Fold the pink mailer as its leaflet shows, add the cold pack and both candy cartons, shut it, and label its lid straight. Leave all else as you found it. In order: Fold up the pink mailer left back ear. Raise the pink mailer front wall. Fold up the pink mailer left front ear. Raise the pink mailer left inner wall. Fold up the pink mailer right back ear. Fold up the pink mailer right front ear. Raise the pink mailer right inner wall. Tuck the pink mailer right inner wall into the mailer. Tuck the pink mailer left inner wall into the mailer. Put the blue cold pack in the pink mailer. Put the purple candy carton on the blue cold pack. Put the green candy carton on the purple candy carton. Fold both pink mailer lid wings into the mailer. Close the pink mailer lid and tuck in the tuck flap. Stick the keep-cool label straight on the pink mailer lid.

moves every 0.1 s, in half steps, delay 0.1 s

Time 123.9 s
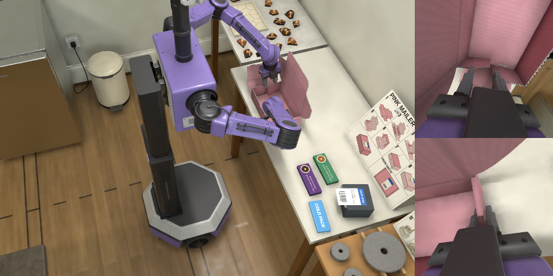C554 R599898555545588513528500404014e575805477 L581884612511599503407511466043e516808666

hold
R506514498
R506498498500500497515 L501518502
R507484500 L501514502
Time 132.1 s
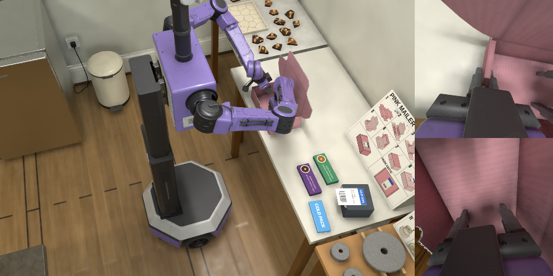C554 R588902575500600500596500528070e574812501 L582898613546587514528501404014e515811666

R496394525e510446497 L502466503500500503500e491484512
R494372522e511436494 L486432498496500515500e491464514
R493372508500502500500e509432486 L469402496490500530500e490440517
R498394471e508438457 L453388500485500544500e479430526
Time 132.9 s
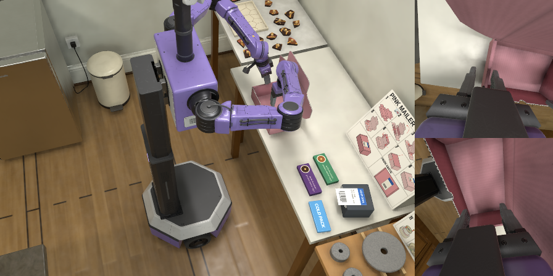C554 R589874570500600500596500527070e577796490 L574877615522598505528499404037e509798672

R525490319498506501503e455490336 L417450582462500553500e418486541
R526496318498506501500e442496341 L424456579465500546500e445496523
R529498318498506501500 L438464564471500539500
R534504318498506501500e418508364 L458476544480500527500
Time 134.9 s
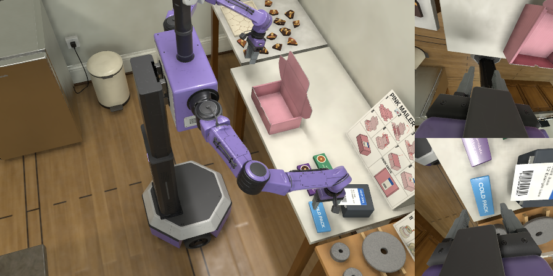C554 R618878442500600500599500512073e540797429 L556864634480595477532484407043e492795680

hold
hold
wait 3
R496498501 L497500500
R496496501 L497498500
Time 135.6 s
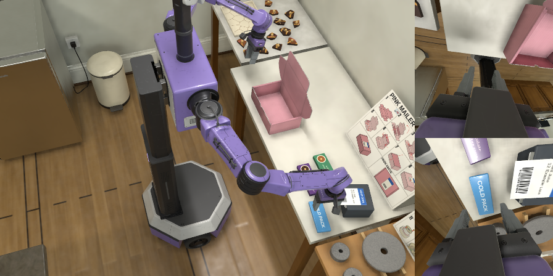C554 R618879441500600500599500511073e539798429 L556864634480595477532484407043e492795680

hold
hold
hold
hold
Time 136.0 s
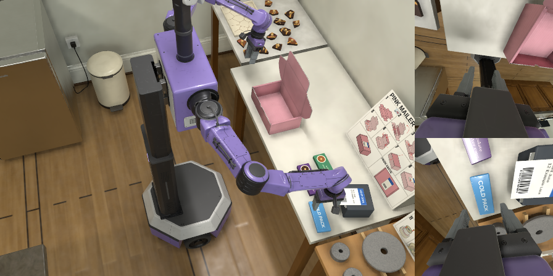C554 R618878441500600500599500511073e539798429 L555864634480595477532484407043e492795680

R498540501
R498578504500500500503
R495608504
R498610504
R497590502
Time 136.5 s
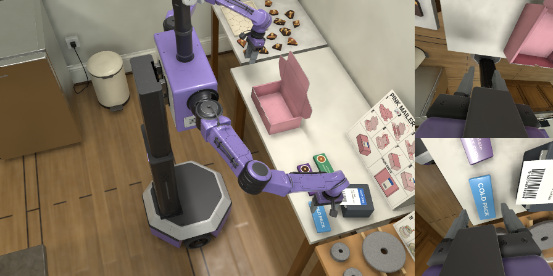C554 R618887442500600500599500511076e542799431 L555864634480595477532484407043e492795680

R498568501
R497538500
hold
hold
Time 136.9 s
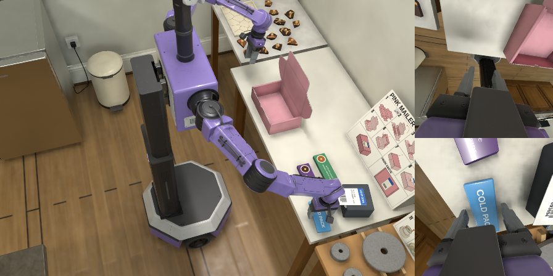C554 R617900442500600500599500511076e546802434 L556864634480595477532484407043e492795680

R500502500500500500486
hold
hold
hold
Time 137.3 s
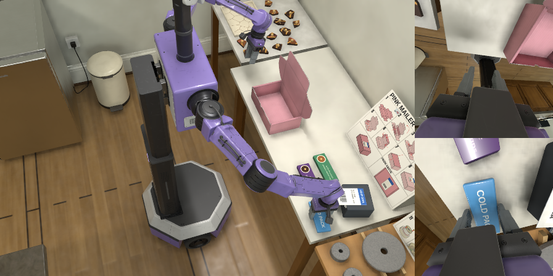C554 R617901442500600500599500511062e546802434 L556864634480595477532484407043e492795680

R500500500500500500488
R500498500
R498490501
R488456501
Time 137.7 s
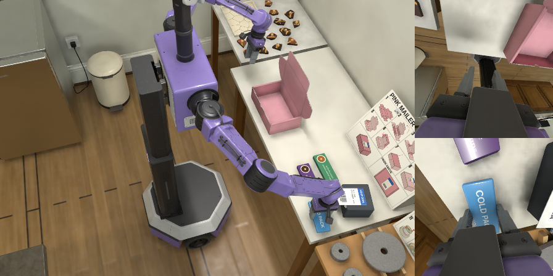C554 R617901442500600500599500511057e546802434 L556864634480595477532484407043e492795680

R477418502
R468392501500500500490
R467388500
R474410499
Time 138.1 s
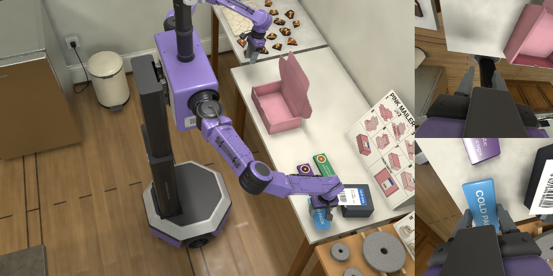C554 R614889442500600500599500511057e537799428 L556864634480595477532484407043e492795680

R484436499
R491466502
R496484501
hold
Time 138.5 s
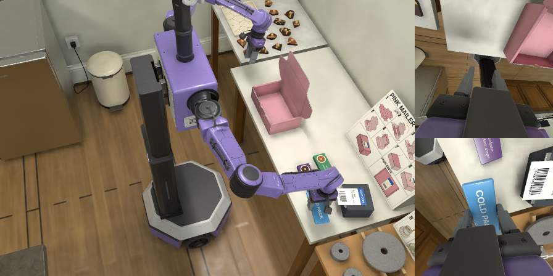C554 R611879442500600500599500511057e533798426 L556864634480595477532484407043e492795680

hold
R500498500
hold
R496496531500498500500
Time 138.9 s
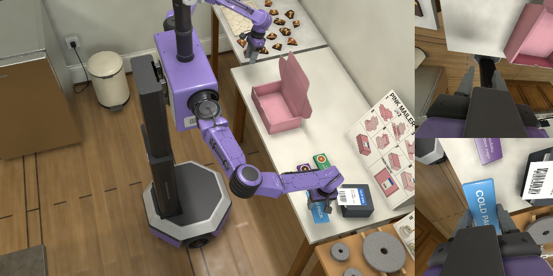C554 R611878442499600500599501511057e533798426 L556864634480595477532484407043e492795680

R483492585500496500500
R472486640500492500500
R465482671500492500500
R464480682500492500500
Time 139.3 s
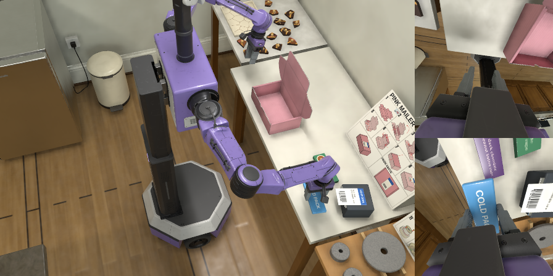C554 R609877456500600499599500514057e534798426 L556864633480595477532484407043e492795680

R464482682500492500500e553498528 Le501500502
R461484681501492502500e564496539
R461484681501490502500e575496551
R461482681501492502500e587492563
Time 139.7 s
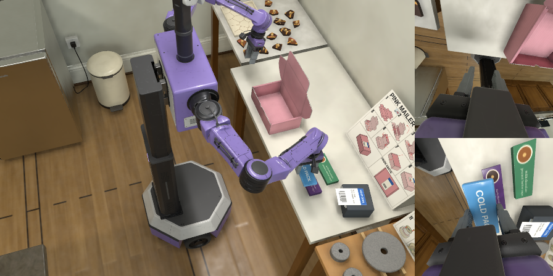C554 R603874485500600499598500518057e541797430 L556864634480595477532484407043e492795680

R462482683500492500500e593492575 L498500501
R464484682500492500500e596494588
R465488681502492499500e593494605
R468492678503492500500e589496616
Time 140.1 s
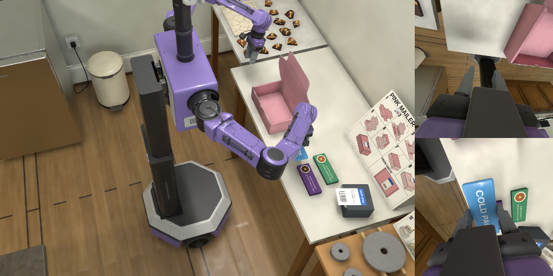C554 R597872514500600498597501523057e556796442 L555864634480595477532484407043e492795680

R470496677e582496631
R473500675e572498641
R475504674502498499500e560500645
R475506671502498499500e548504654
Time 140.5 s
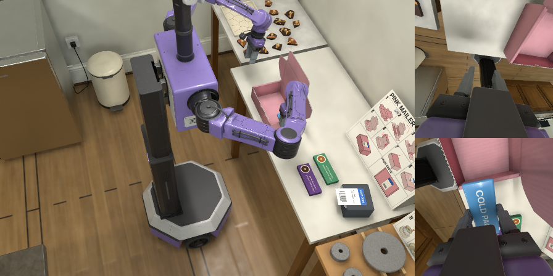C554 R592871543499600499597501525057e570795462 L555864634480595477532484407043e492794680

R477508670502498499500e534506656
R477516660e519516653
R480528640502498499500e506526632
R484548609
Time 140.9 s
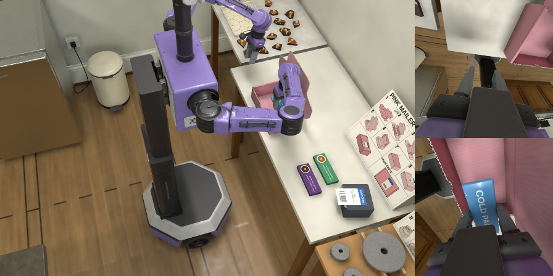C554 R588873570499600498596501526057e577796487 L555864634480595477532484407043e492795680

R489570576
R495592544
R500606520e488562534
R502602506e487562520
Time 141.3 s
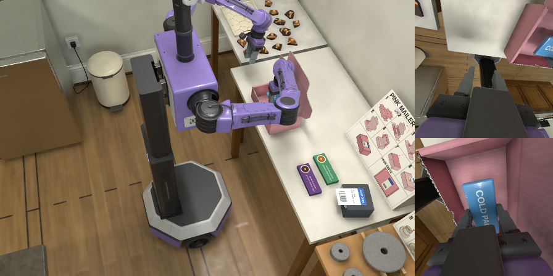C554 R586884582499600499596501527057e576802503 L555864634480595477532484407043e491795680

R502586499
R503562498
R503542498
R503524498
